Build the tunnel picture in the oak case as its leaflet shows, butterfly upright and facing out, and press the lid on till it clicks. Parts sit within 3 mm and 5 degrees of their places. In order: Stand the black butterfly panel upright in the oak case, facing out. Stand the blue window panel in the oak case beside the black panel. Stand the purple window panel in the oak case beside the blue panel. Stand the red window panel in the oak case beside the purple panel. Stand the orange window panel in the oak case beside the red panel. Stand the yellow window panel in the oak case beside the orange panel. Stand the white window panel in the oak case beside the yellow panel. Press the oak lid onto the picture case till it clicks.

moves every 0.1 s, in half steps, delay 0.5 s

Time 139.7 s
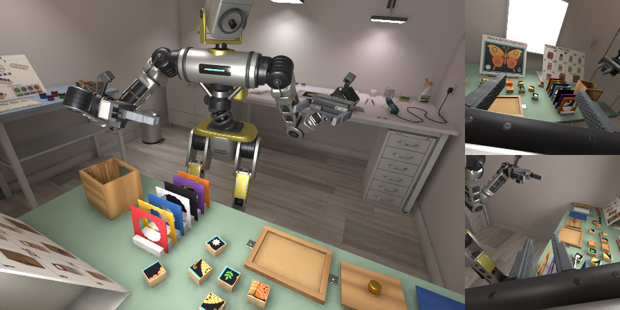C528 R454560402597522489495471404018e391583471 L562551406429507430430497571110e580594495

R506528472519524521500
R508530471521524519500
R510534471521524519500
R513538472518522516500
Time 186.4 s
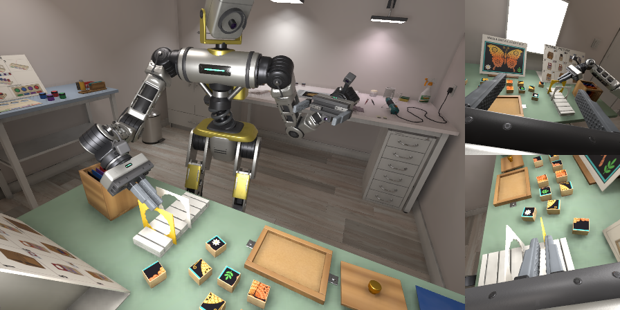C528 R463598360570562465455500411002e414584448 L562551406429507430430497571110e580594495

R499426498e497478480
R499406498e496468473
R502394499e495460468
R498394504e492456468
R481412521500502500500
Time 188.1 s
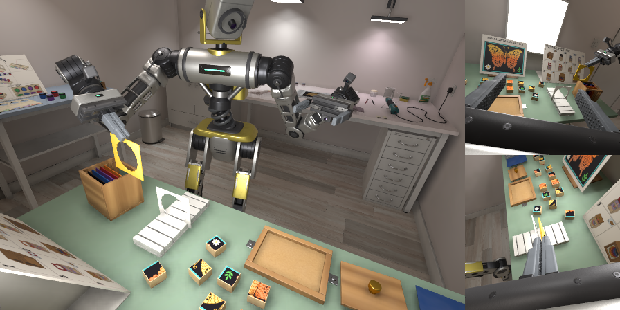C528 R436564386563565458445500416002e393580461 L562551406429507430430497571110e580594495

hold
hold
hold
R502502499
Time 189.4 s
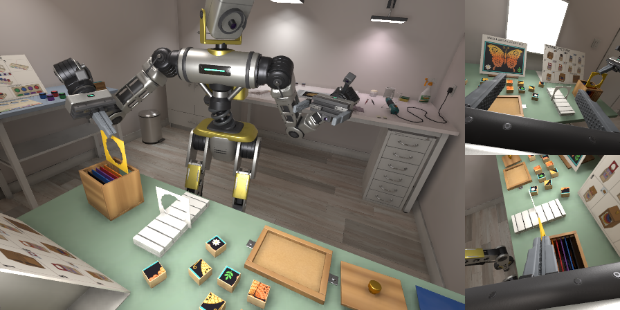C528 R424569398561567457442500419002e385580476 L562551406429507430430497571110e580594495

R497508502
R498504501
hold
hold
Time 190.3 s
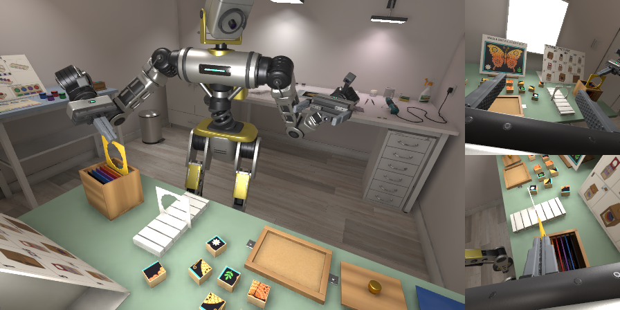C528 R424573398562565456442500419002e386582479 L562551406429507430430497571110e580594495

R500560500e520522522
R500558500
R500548500
R500538500
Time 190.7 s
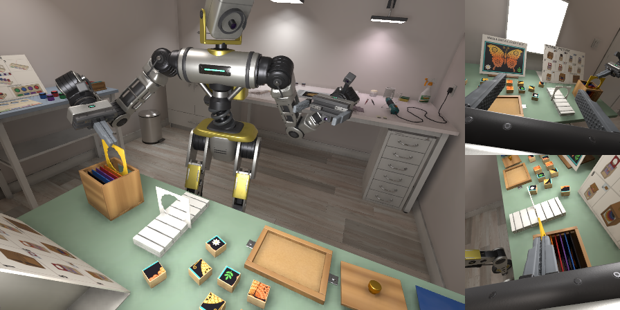C528 R423577399563563454442500419002e388584483 L562551406429507430430497571110e580594495

R500530500
R500516500
hold
hold
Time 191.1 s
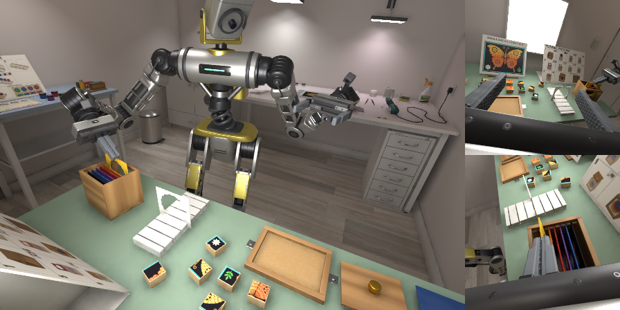C528 R423589399563562454442500419002e391589488 L562551406429507430430497571110e580594495

R500500500502500499511
hold
R500496500500500500500
R503478498
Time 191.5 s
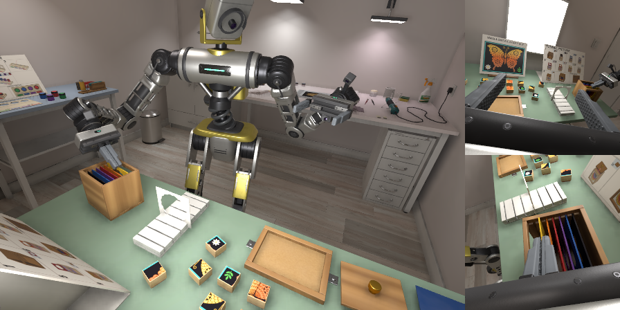C528 R423595399563562454442500419002e393590490 L562551406429507430430497571110e580594495

R512460493
R541466478500496500500
R574484461501492502500e523506439
R591496451501490502500e537510427
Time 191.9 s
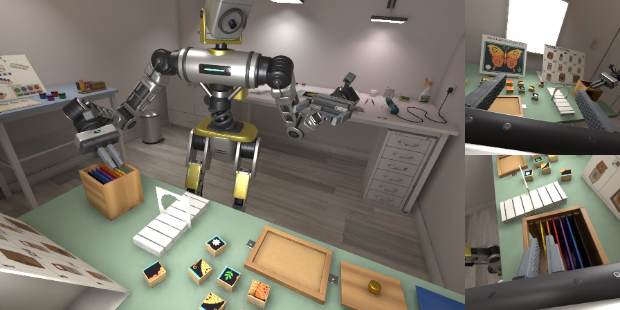C528 R423595399564562455442501419013e392590490 L562551406429507430430497571110e580594495

R594500448500490500500e540508428
R595504450500490500500e542504431
R595504450500492503500e548500431
R591504451500492503500
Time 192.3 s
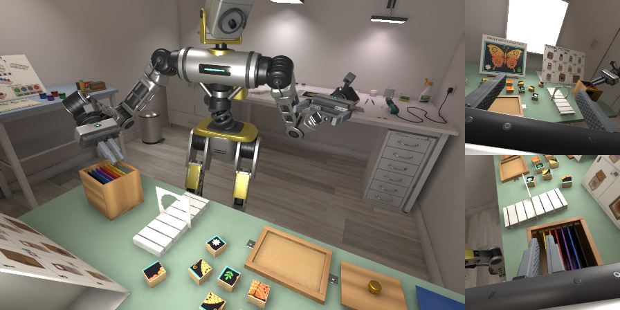C528 R427589397564562455442500418013e392589485 L562551406429507430430497571110e580594495

R584504454500492500500
R564504465500494500500
R543504476500496500500
R520504489
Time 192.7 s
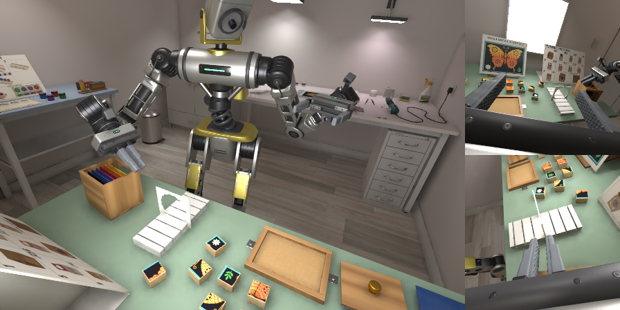C528 R447589386567563461449501414013e400590470 L562551406429507430430497571110e580594495

R506502498
hold
hold
hold
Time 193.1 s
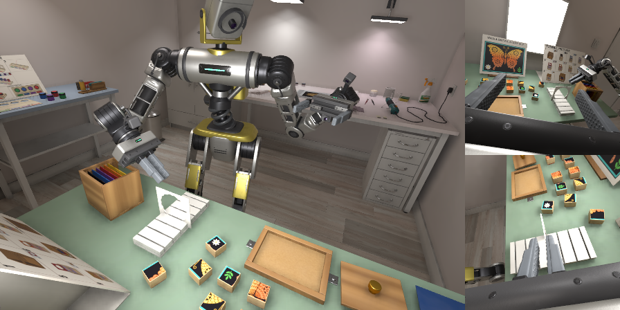C528 R465590376568564465454500411013e411589456 L562551406429507430430497571110e580594495

hold
R506510495500500500506
R512520493
R515526493
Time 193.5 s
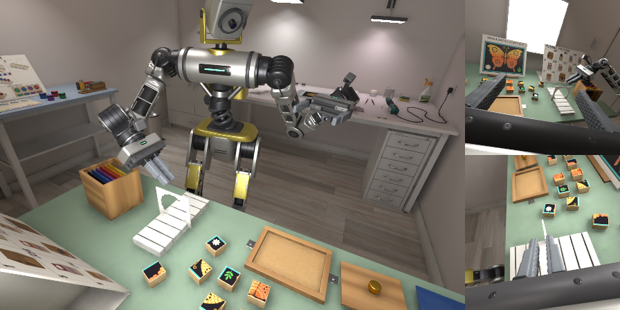C528 R467591376568564465455500411013e411589456 L562551406429507430430497571110e580594495

R510524497
R508522497
R505518496
R503512498
hold
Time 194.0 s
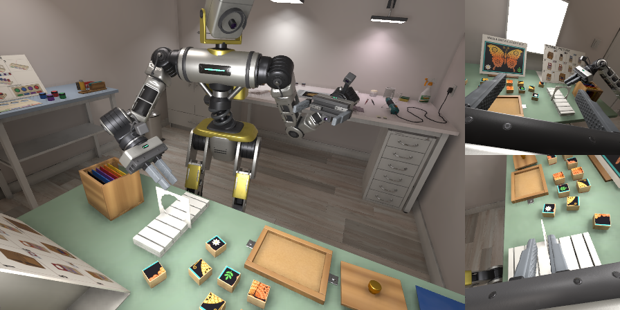C528 R469593375568564465454500411019e412589456 L562551406429507430430497571110e580594495

hold
hold
R500500500498500501482
hold
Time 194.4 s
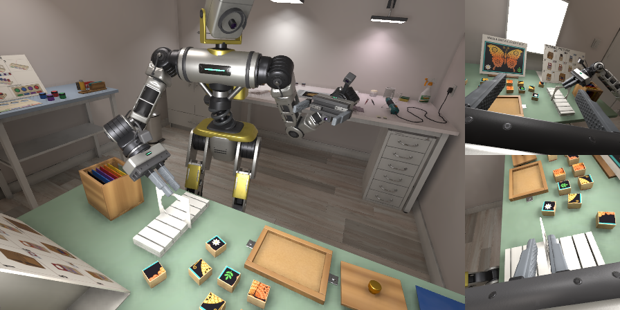C528 R470598374568564465455500411019e413590457 L562551406429507430430497571110e580594495

R498500501500500500500
hold
R500488500e506500495
R500466500
R502440499
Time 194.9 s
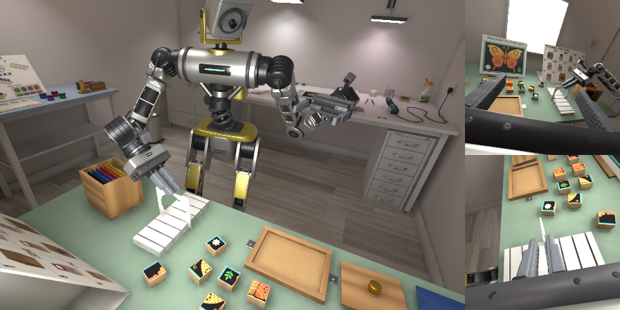C528 R470598374568564465455499411002e413591457 L562551406429507430430497571110e580594495

R500418500
R500402500
R500396500e500458454
R491404507e496462463
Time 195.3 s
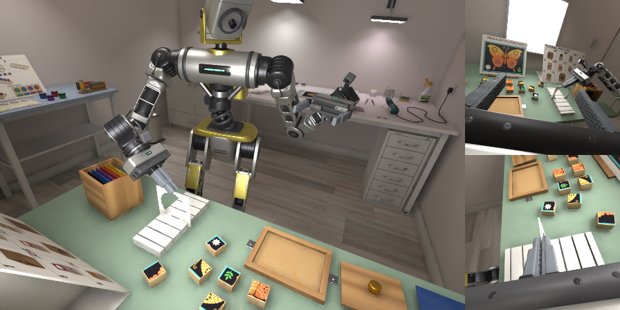C528 R470596374568564465454500411002e414591457 L562551406429507430430497571110e580594495

R469418519501502502500e483468478
R445444534501506502500
R425476544501508502500
R414500553502508503500
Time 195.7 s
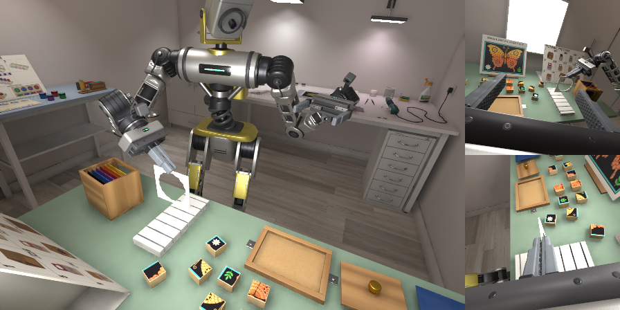C528 R470575374568564465454500411002e412583448 L562551406429507430430497571110e580594495

R410506557502508503500
R410508557502508503500
R408508555502508503500e434494575
R411506553502508503500
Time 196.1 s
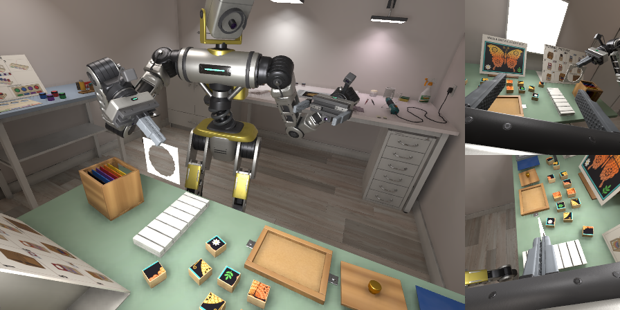C528 R462563379567565463452500412002e409579446 L562551406429507430430497571110e580594495

R419506549502506503500
R437510540501506502500
R460516524501504502500
R482516512
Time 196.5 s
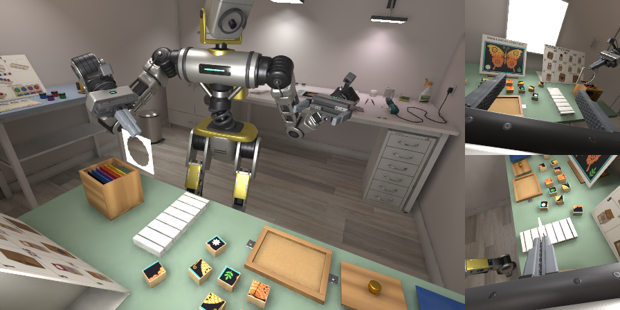C528 R443564391562567460446500416002e397580458 L562551406429507430430497571110e580594495

R494510502
hold
hold
hold
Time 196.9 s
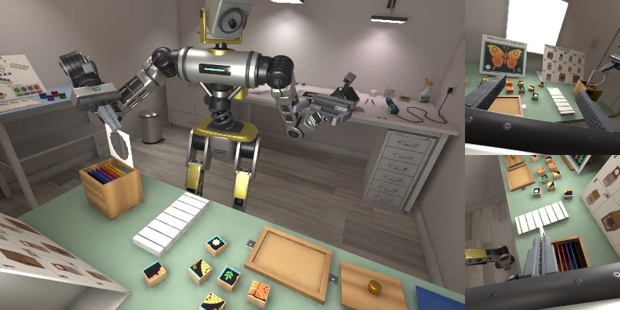C528 R426566400559568457442500419002e386579474 L562551406429507430430497571110e580594495

R500502500
R502508499
R502512499
R503512498
R503510498
R502510499
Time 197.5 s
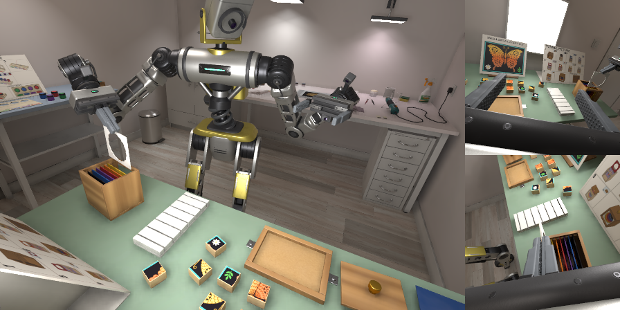C528 R426567401559569457442500419002e386580475 L562551406429507430430497571110e580594495

R500512500
R498512501
R498510501499502498500
R497510502
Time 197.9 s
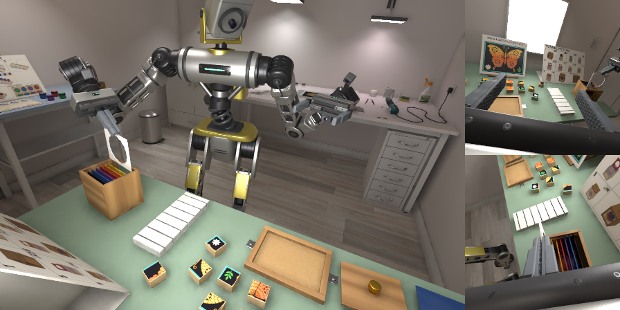C528 R426569400559569458442500419002e386580476 L562551406429507430430497571110e580594495

R497508502498500497500
hold
R500502500
R500502500
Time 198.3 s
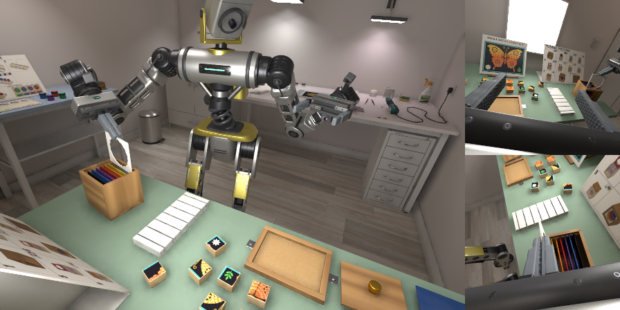C528 R426572400559569458442500419002e386581477 L562551406429507430430497571110e580594495

hold
R498502501
R497512502498500497500e509512508
R495522504496500495500
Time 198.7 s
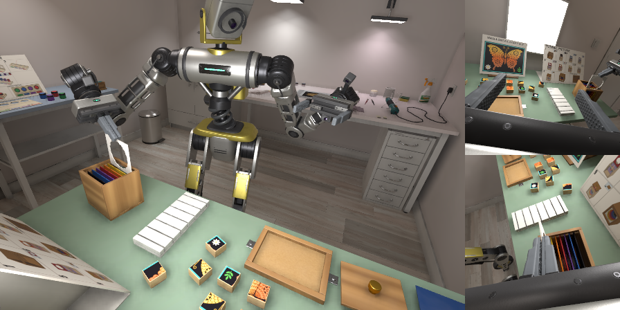C528 R425573401560567456441500419002e387583480 L562551406429507430430497571110e580594495

R497532502
R498542501499500498500
R500556500
R500562500
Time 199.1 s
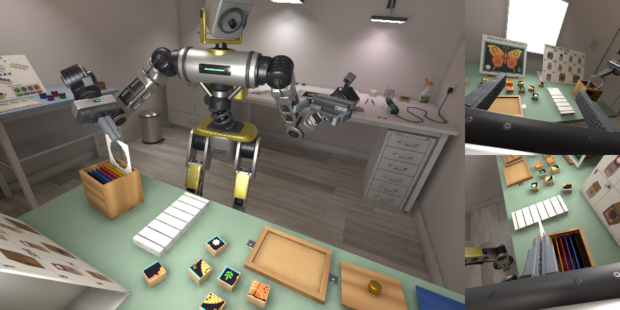C528 R425574401560567456441500419002e387583480 L562551406429507430430497571110e580594495

R500556500
R500546500
R500536500e514514512
R500526500
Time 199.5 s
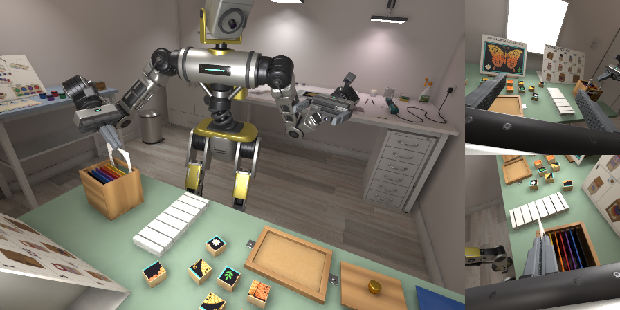C528 R425583401562564455441500419002e390588486 L562551406429507430430497571110e580594495

R500514500
hold
hold
R500498500500500500510 L508510481503500498460
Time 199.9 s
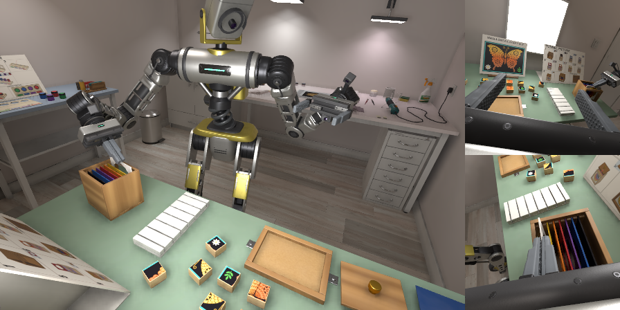C528 R425593401562564455442500419002e392590490 L562551406429507430430497571110e580594495

R499496498500500500506 L516522459507498492460
R497480500 L526532436511498488460
R490458497499504498500 L532540421514498486469
R472440494499512498500 L534544411515498483500
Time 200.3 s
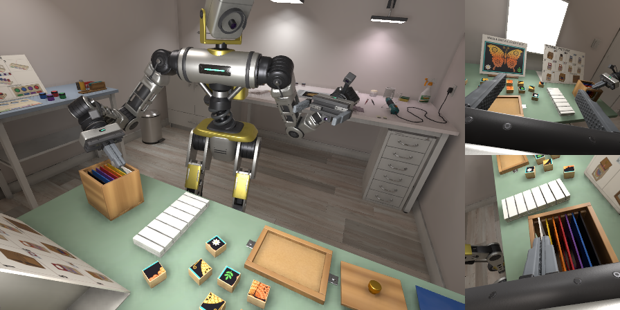C528 R425595401562565455441500419002e394591491 L562551406429507430430497571110e580594495

R454430493498520497500 L537546409515496483500
R438426493495528497500 L537546409515496483500
R429428495495532497500e482482499 L537546409516496482500
R425428493495534497500 L537546409516496482500
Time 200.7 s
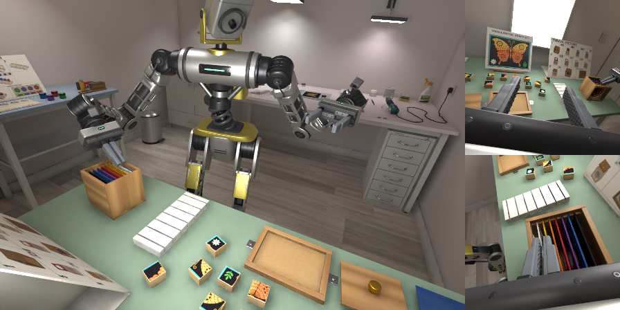C528 R424591401562564454441500420005e392590489 L567557394430517431429497571046e590591487

R425430493496534495500 L539546408515496483500
R431434494498532497500 L539546408515496483500
R437440494496528498500 L537546409516496482500
R451452496496522498500 L537544409516496482500
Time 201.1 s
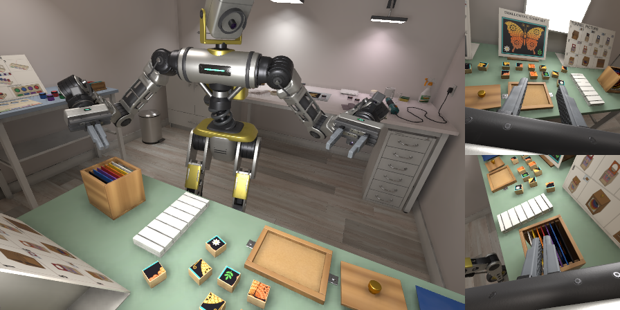C528 R414578400555562444429499430005e388587489 L574565377433531432428497570046e599586477

R466468499498516497500 L539546410516496485500
R483484498 L536552417513496484500
R494496499 L531558427512496486500
L522562444507496489500
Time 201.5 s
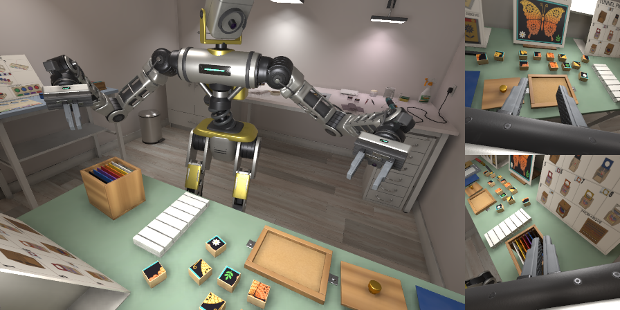C528 R399563398541559430414500449005e384581488 L582575357439547436427498568046e608576462

L510568461505498493500
L498574478
L493572488
L494560492
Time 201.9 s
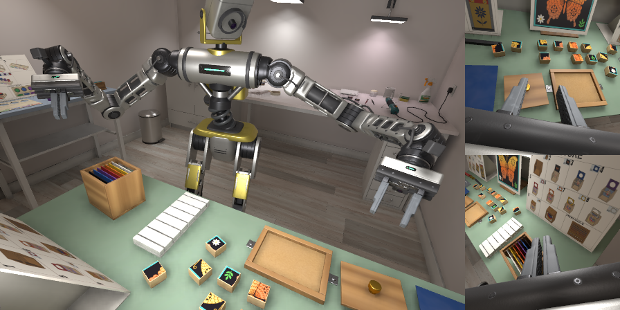C528 R392557398535557426410500457005e381578487 L590586339447560441425499567046e611564445

L496544495
L498524497
hold
hold
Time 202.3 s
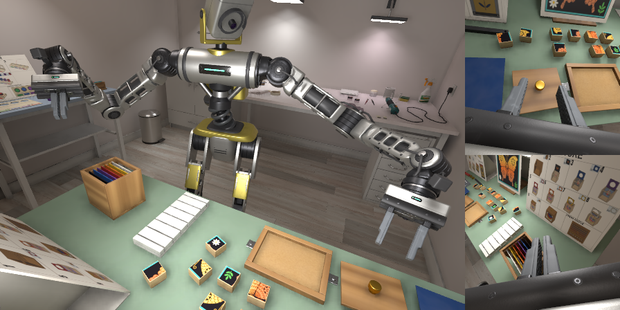C528 R392557398535557426410500457005e381578488 L591600332449564442425500566046e606566435

hold
L492510493
L483522485
L477532477
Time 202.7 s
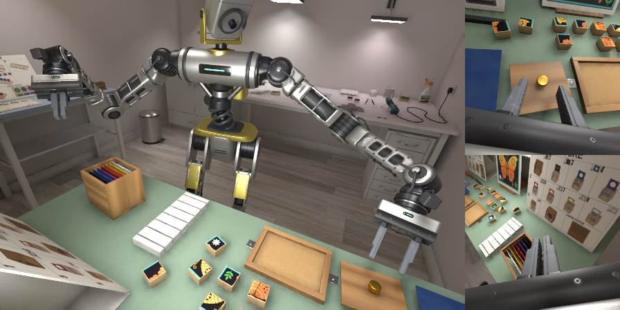C528 R392557398535557426410500457005e381578488 L591609331450564442425500566046e602570433

L476534476
L479530481
L487526487
L491522489
L491520492
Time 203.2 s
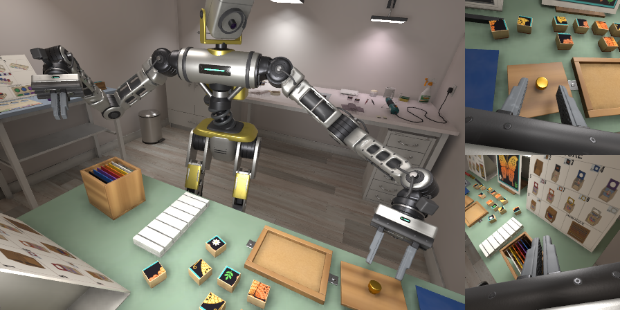C528 R392557398535557426410500457005e381578488 L588612328450564442425500566046e599571430

L493512495
hold
hold
L500500500500500500460
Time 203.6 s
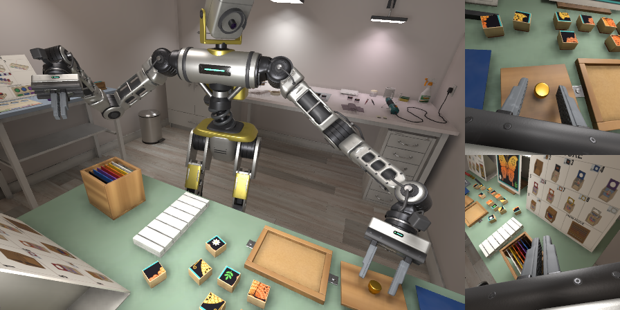C528 R392557398535557426410500457005e381578488 L585618325450564442425500566046e596573427

L500500500500500500460
L500500500500500500472
L500500500
L500496500
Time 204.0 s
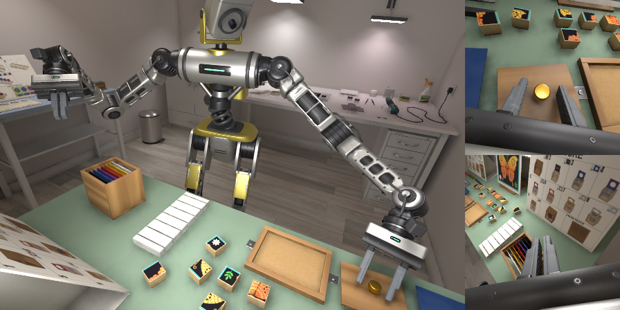C528 R392557398535557426410500457005e381578488 L584620324450564442425500566046e594574425

L500476500
L502452499e513492507
L503424500e522482508
L501404502e527472509
L500392500
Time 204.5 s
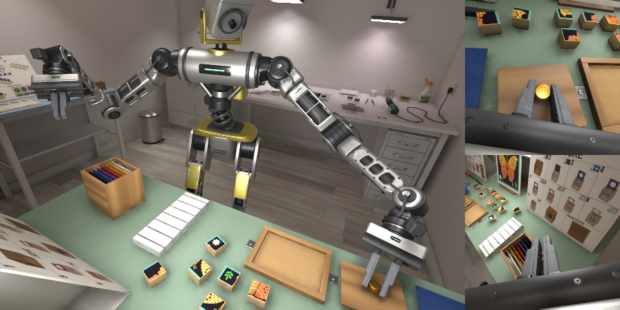C528 R392557398535557426410500457005e381578488 L584620324450564442425500566023e594574425

L496392501
L481404508
L462422517
L440454527500502500500
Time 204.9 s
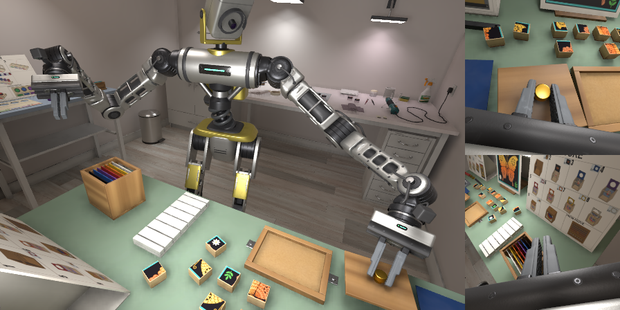C528 R392557398535557426410500457005e381578488 L584605324450564442424500566023e598570427

L426482536500504500500
L419498539501504502500e509512524
L417500540500504503500
L416500539498504501500
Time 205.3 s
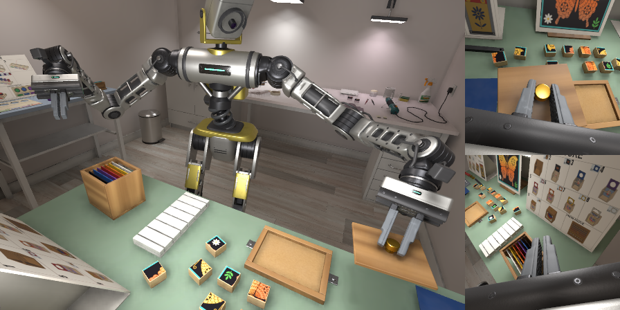C528 R392557398535557426410500457005e381578488 L581587326450565442425500566023e602564428

L419500539500504500500
L419500539500504500500
L419502539501504502500
L417500538501504502500
